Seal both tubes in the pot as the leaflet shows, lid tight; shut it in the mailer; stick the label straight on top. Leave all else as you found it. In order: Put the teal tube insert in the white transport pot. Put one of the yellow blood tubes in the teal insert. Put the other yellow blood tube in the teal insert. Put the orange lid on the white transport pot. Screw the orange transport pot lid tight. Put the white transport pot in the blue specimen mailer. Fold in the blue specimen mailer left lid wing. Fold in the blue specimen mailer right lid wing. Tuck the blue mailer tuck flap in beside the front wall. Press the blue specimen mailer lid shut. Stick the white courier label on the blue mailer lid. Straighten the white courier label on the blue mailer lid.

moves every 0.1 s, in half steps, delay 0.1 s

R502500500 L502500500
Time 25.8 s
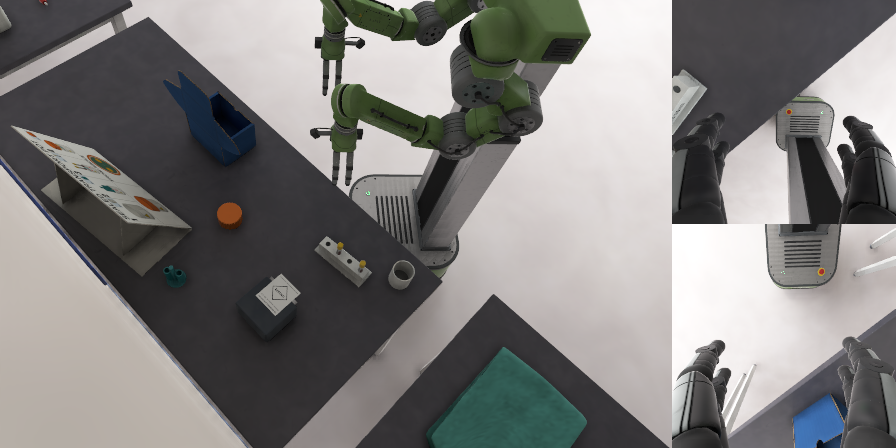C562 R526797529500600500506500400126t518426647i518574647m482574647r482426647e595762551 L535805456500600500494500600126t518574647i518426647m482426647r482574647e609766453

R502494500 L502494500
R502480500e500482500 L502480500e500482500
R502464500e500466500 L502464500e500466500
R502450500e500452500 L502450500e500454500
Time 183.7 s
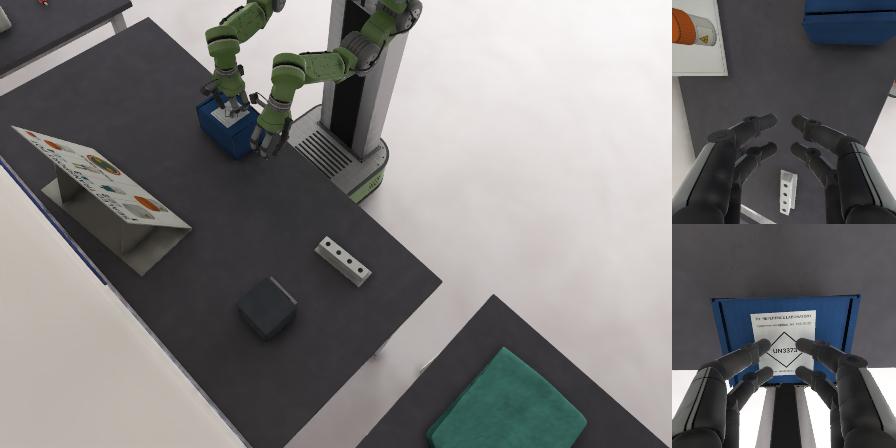C562 R454809500500600500428500569028t519477646i518522646m482522647r482478647e478763572 L484796454478594473559535573015t518516646i518485647m482485646r482515647e545768523

R487504487
R490506490
R493508496
R496508499
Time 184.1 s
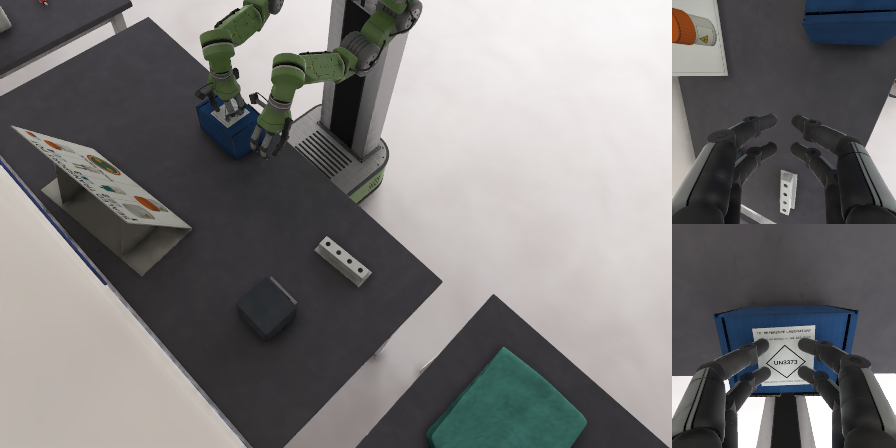C562 R451809497500600500428500569031t519476646i518524646m482524647r482476647e476762568 L484796454478594473559535573015t518516646i518485647m482485646r482515647e545768523

R500512502
R502514502
hold
hold
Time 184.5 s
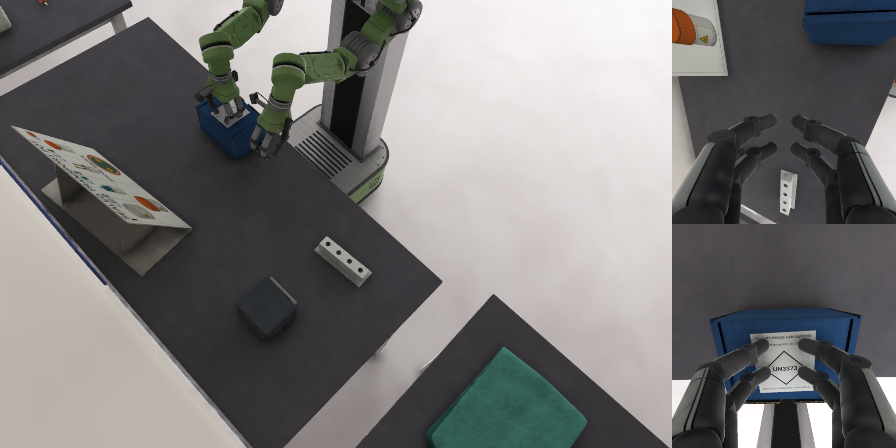C562 R450811496500600499428500569031t519476646i518524646m482524647r482476647e476763568 L484796454478594473559535573015t518516646i518485647m482485646r482515647e545768523

R503498503
R505488507i500500501
R511484513
R518486520
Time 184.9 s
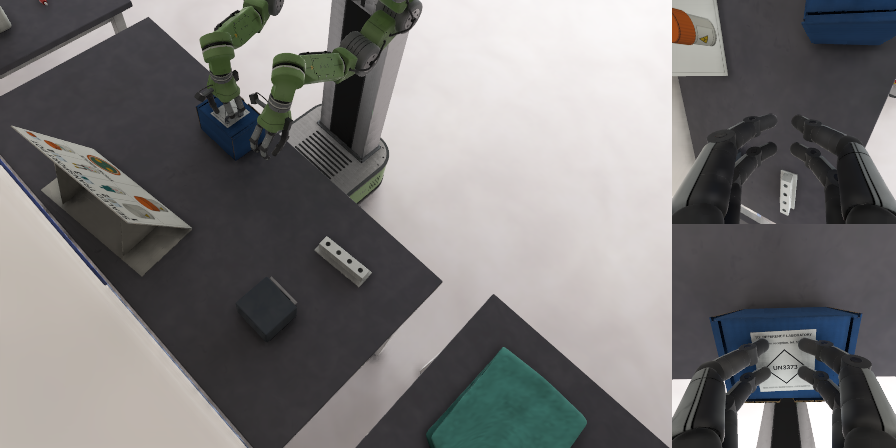C562 R451811497500600499428500569031t519476646i518524646m482524647r482476647e476763569 L484796454478594473559535573015t518516646i518485647m482485646r482515647e545769523

R523496526
R521506525
R514516518
R508520508
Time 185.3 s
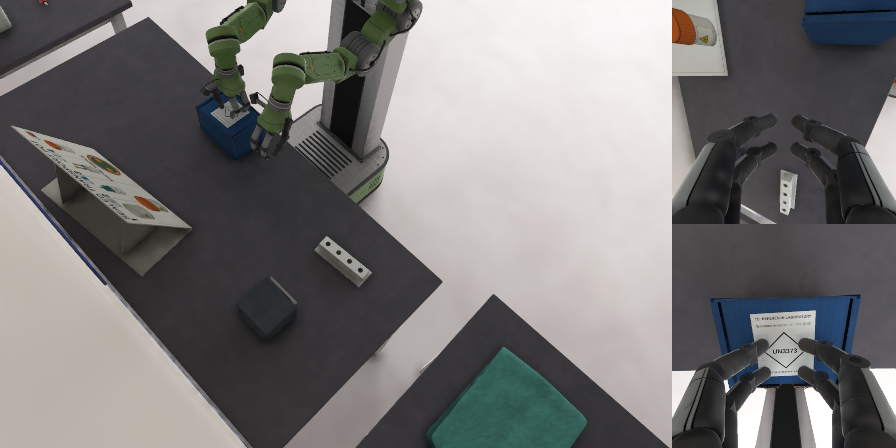C562 R455809501500600499428501569031t519476646i518524647m482524647r482476647e478764573 L484796454478594473559535573015t518516646i518485647m482485646r482515647e545768523

hold
R502506502
R502498502
R500484502
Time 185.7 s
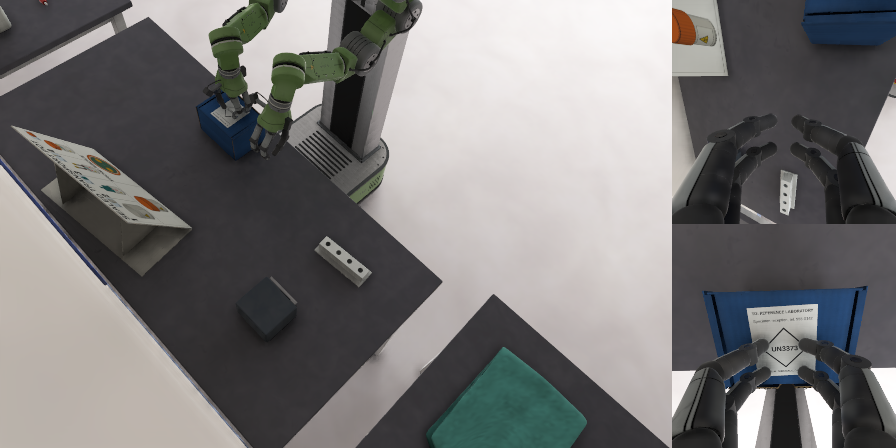C562 R455811502499600499428500569031t519476646i518524646m482524647r482476647e479765574 L484796454478594473559535573015t518516646i518485647m482485646r482515647e545768523

R497466497
R489448493
R473438492492500506500
R455430492484500515500
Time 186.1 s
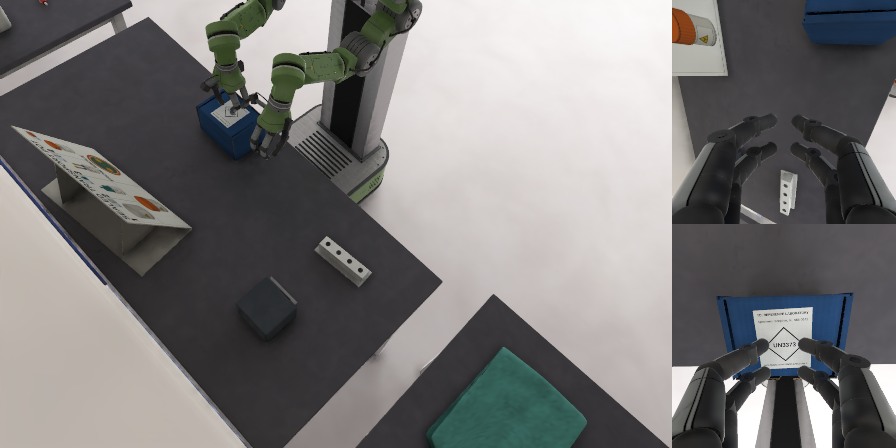C562 R454804500500600499428501569031t519476646i518524647m482524647r482476647e478761572 L484796454478594473559535573015t518516646i518485647m482485646r482515647e545768523

R442430493476500523500
R436432494474500525500
R446446496477500521500
R460460497484500517500
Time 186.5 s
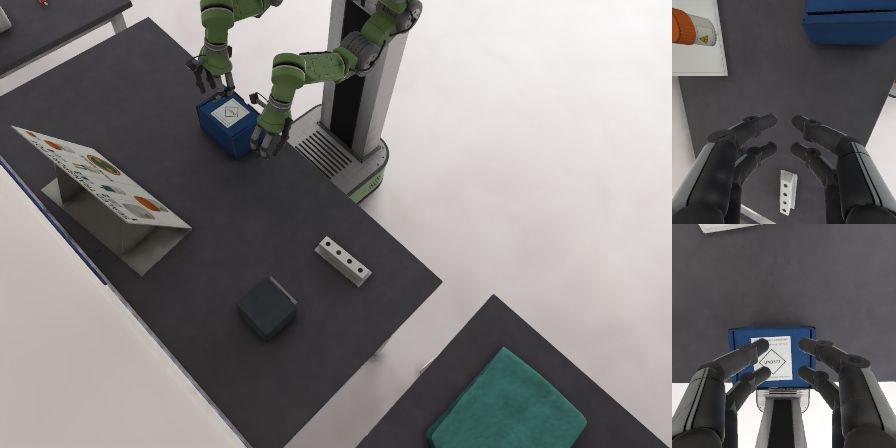C562 R441790498485597483427501569031t519476646i518524647m482524647r482476647e477760574 L484796454478594473559535573015t518516646i518485647m482485646r482515647e545768523

R478478499492500510500
hold
hold
hold
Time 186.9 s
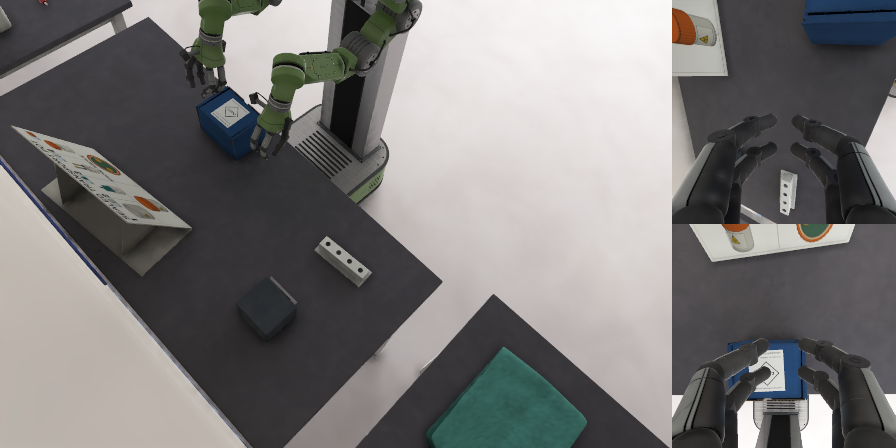C562 R437786497479595477427501569031t519476646i518524647m482524647r482476647e477760576 L484796454478594473559535573015t518516646i518485647m482485646r482515647e545768523

hold
hold
hold
hold
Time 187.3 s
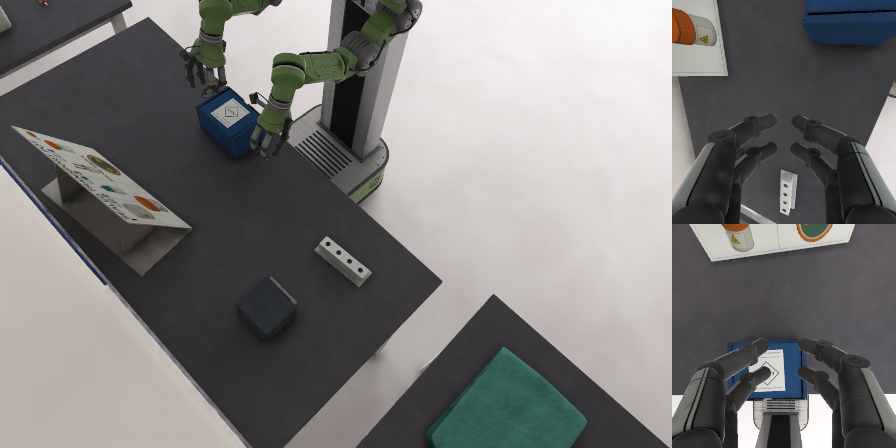C562 R437786497479595477427500569031t519476646i518524647m482524647r482476647e477760576 L484796454478594473559535573015t518516646i518485647m482485646r482515647e545768523

hold
hold
hold
hold
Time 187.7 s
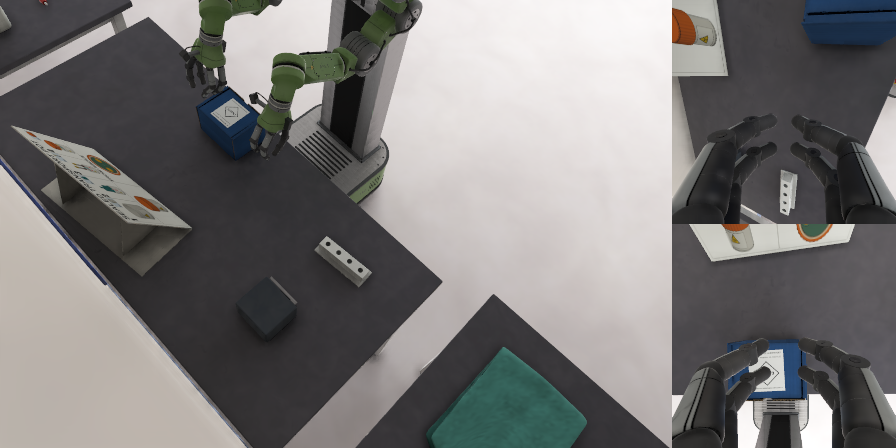C562 R437786497479595477427500569031t519476646i518524647m482524647r482476647e477760576 L484796454478594473559535573015t518516646i518485647m482485646r482515647e545768523

done
